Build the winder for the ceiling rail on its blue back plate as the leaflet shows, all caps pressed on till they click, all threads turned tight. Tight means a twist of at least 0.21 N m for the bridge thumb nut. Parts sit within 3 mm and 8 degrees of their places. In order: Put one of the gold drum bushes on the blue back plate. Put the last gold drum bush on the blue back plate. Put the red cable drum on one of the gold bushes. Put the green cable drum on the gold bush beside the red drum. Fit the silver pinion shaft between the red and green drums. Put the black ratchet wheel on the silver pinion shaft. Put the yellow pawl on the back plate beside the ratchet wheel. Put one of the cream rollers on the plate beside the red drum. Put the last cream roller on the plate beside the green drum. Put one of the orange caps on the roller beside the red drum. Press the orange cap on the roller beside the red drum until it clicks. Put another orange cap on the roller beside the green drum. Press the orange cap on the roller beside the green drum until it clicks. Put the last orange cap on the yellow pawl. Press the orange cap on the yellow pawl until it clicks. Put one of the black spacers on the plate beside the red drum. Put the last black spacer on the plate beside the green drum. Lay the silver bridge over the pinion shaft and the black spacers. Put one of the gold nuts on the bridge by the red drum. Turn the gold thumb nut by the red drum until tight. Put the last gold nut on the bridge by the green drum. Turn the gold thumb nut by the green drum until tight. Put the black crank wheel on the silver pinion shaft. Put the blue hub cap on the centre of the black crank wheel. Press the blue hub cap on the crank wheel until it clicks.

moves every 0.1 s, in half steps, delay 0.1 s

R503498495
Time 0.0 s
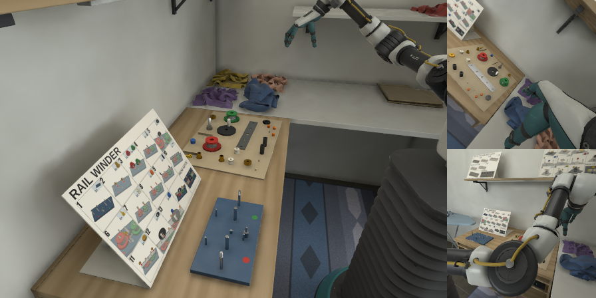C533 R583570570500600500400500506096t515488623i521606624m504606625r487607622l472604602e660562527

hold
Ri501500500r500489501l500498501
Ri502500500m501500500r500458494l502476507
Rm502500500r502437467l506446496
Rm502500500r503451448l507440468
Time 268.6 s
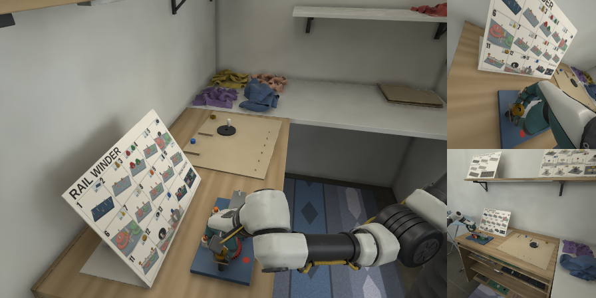C533 R497640356499600499452501588021t513529624i525565625m506564624r490543556l478542550e587610344

R499494496502596498500
R499494496502578498500
R502494498500554498500t507524491
R502494498500528500500
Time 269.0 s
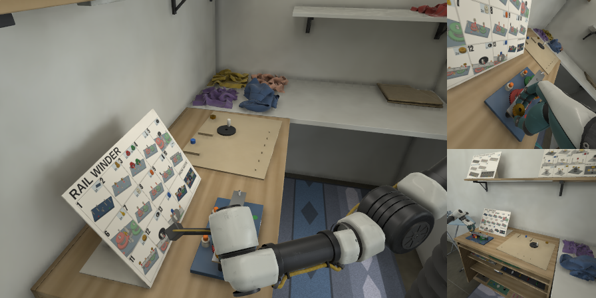C533 R496640356499600500506500600021t513529623i525565625m506565624r490543556l478542550e575595342

hold
hold
R502494500500498498500t505520494i497488496m500492497
R502494500500492498500t502508498i499495499m500497499
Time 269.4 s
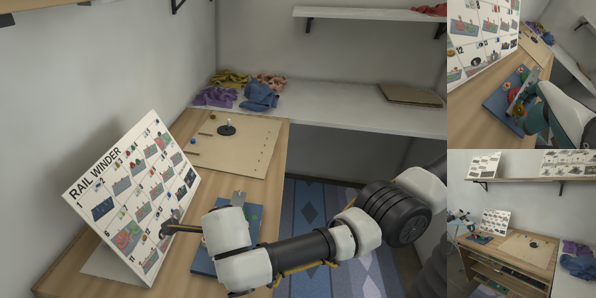C533 R496640356499600500511500599021t515529623i525566625m506565624r490543556l478542550e574593342

R502494498500472500500t500499500i500501500m500501500
R502496498500450500500t500498500i501503500m500503500
R502496500500426500500t500496500i500504500m500504500
R502496500500408500500m500503500
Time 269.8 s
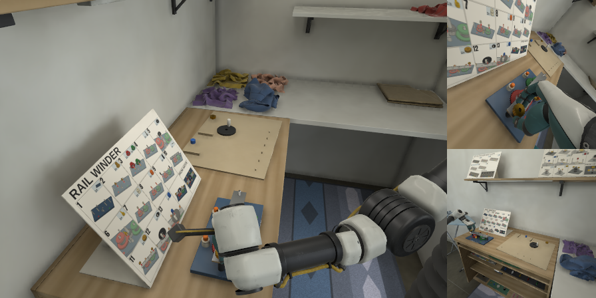C533 R496639356500600499477501597028t515526624i525569625m506568625r490543556l478542550e581603343

R504498499502398500500
R504496501502392502500t500498500r500498504l501498502
R504496501500390502500r500499503l500498505
R502496502500390500500r500498506l500499504
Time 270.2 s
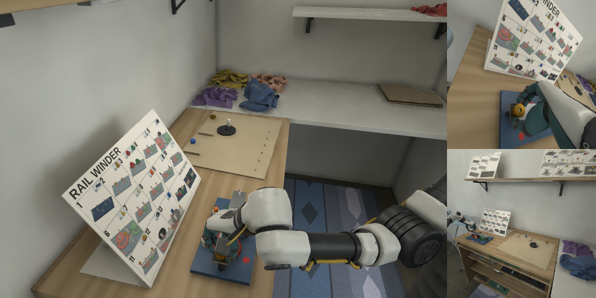C533 R496639356500600500422500562032t515524624i524571626m506570625r490542558l479540552e591614346

R500496502500390500500i499500500m501501501r500499504l500499506
R500496500500390502500r500500504
R502498500500390502500r500500502
R502496498500390500500r500500502l501500502
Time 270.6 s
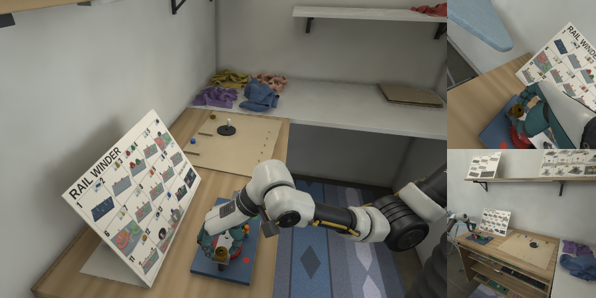C533 R496639357499600500401500488033t514523624i524571626m507571626r490541563l478539558e594620360

R500496498498390498500r500500502
R500496498498390498500r500500502
R500496500498390498500r500499501
R502494500500394500500t501501501i500497500m500497500
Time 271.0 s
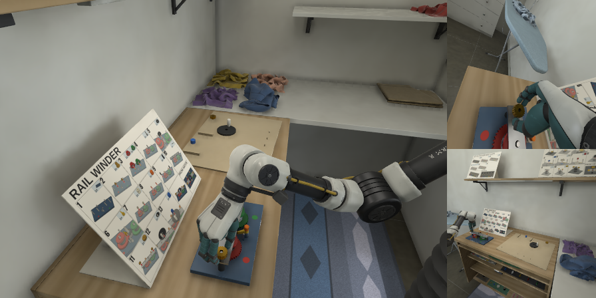C533 R496640357500600501447500415033t514523624i523571626m507571626r490541566l479539560e583610376

R502494500498408500500t501503501i500494500m500494500
R504494497498426498500t500504501m500494500
R504494499500454498500t500505500i500498500m500495500
R504494499500480500500t500503499i500497499m500498499
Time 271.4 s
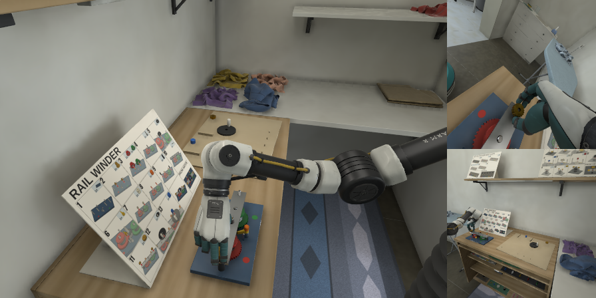C533 R495639356500600500498500400025t515526625i524567626m507565626r490540566l479539560e571596374

Rt501515496i499491498m499494497r500500498l500501498
Rt502524492i498487496m499490495r500500497l501500497
R504494499500518500500t502522493r500500497l501500497
R504494499500542500500i498487496m500489496r500500497l501500497
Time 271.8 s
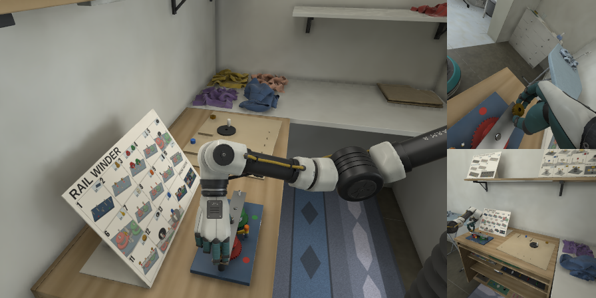C533 R496640357500600499499499400022t515528624i524566626m506564625r490540564l479539558e571595374

R504496499500568500500t502521493r500500497
R504496499500590500500t502520493m500490496r500500497l500500498
R504496499500604500500t502520494i499488497r500500497l500500498
R504496497500610500500t502521493i498487496l500500498
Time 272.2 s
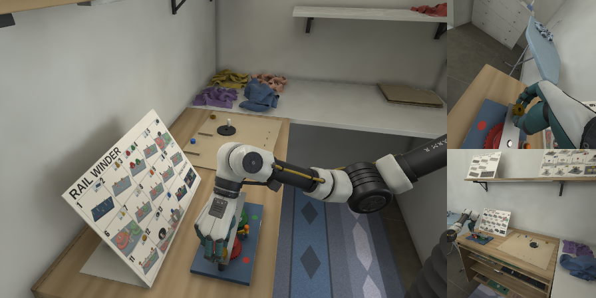C533 R496640357500600500448500414021t515528624i524566626m506564625r490540560l479539555e581608377

R504496497500610500500t503523492i498486495m499489495r500501498l500501498
R504496497500610500500t504524492i498486496m499488495l500501498
R504496497502610500500t504523492i498487496m500489495r500501498
R504496497502612500500t504522493m500489496r499501499l500501499
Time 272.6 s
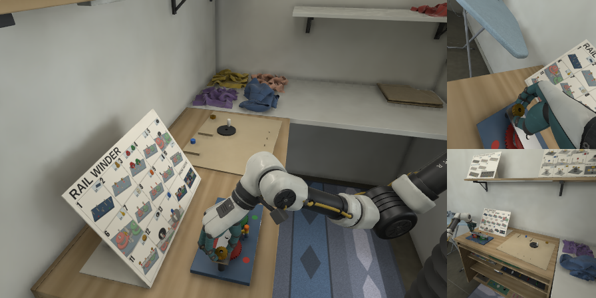C533 R496640357500600499401500487021t514528624i525565625m506564625r490541557l479540552e594620363

R503496495502612498500t504521493i497488496m500490496
R503496495502612498500t504520494r500502499l500501499
R503496495502610498500t504519495i498489497m500491497
R503496495502610500500
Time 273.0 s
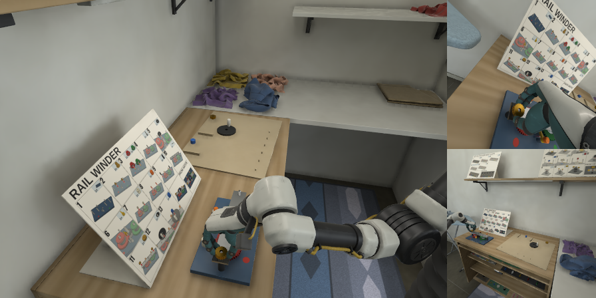C533 R496640357500600499422501563021t515528624i524565625m506564625r490543556l478542551e592616348

R501496494502608498500t503518495m500492497
R501496494502604498500i498490497
R501496494502596498500t504516495i498491497m500493497
R501496496502580498500t504515496
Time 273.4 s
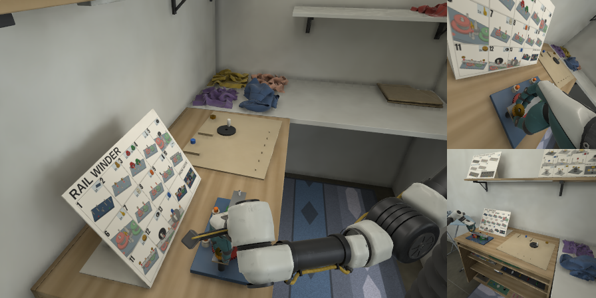C533 R496640356499600500485500599022t514528624i524565626m507564625r490543556l478542551e580601342

R501494496500554498500
R502494498500528498500t505518495i499490497m499491497
Rt505520494i498489497m499490496
Rt506520494
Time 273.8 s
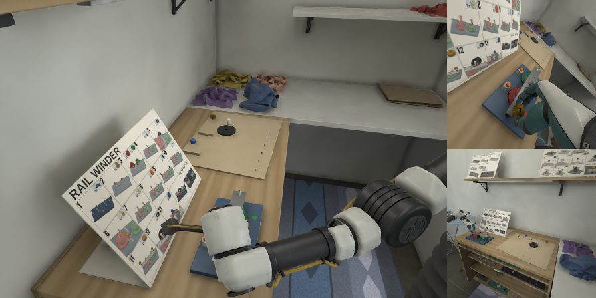C533 R496640356500600500511500599021t514528624i524565625m506564625r490543556l478542551e574593342

hold
R502494498500498500500t503511497i499493498m500495498
R501494496500496500500t499501500i500499500m500499500
R501494496500486500500t499498500i500502500m500502500
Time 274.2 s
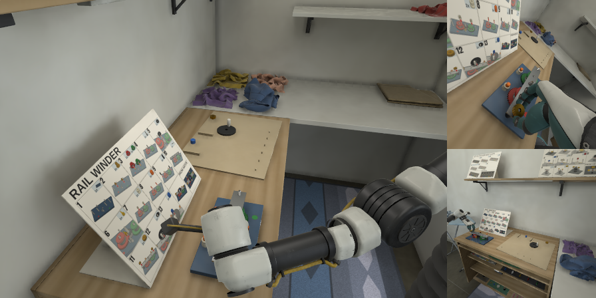C533 R496640356499600500510500600023t514527624i524566626m506564625r490543556l478542551e574593342

R501496496500464498500t500496500i500504500m500504500
R502496498500438498500t500495500i500505500m500505500r500499502l500499501
R504498499500418500500t501497500i500503500m501505500r500500504l500499503
R506498499500404500500r500499504l501498506
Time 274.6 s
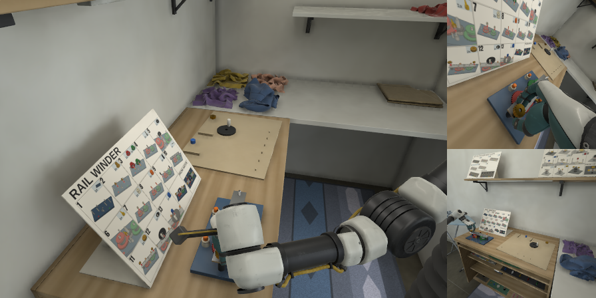C533 R496639356500600499470501595033t514523625i524571626m506570625r490542558l478541552e583605343

R504496499500396500500m500501500r500498507
R502494502502392502500l500500502
R502496502500390502500m500499500r500499504l500500502
R502498502500390502500
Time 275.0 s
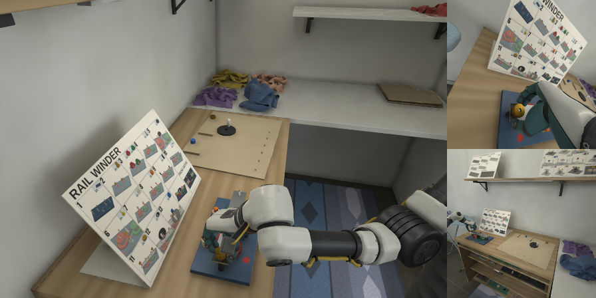C533 R496639356500600500417500556034t515522624i524571626m506571625r491540564l478540556e592615347

R500496502500390502500l501499502
R500496500500390500500l500500502
R500496498500388500500
R502496498498388500500l500500501
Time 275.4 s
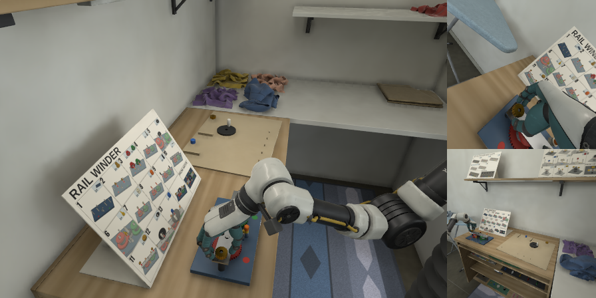C533 R496640357500600501402500480033t515522624i523571626m506571625r491540566l479539559e594620361

R502494498498390500500
R502496500500390498500
R500496498500392498500
R500494498498398498500t500505500i500494500m500495500
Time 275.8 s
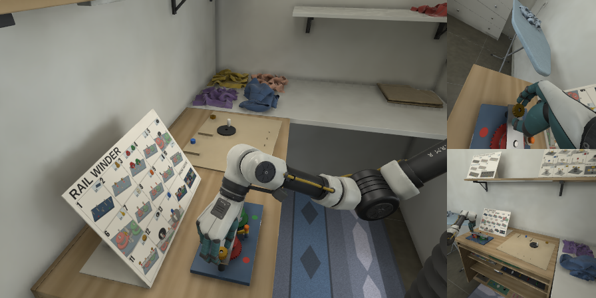C533 R496640357499600501446501416033t515522624i523571626m506571625r491540566l479539560e585613375

R502492498498416498500
R504492497498436500500t500505500i500494500m500495500
R504494499500464500500t500501500i500497500m500499500
R504494499500488500500t502518495i499490497m500493497r500500499l500500499
